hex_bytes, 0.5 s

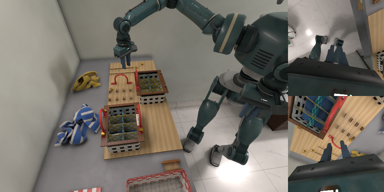R -99 432 661, 0 100 1, -59 1 -80, 28. L 375 411 300, 0 100 0, -86 0 52, 14. Base. Camera 614, 0 72 70, 100 0 0

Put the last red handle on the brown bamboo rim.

6687DC9577FD8053BBBF6800800800800800800DFF800800800
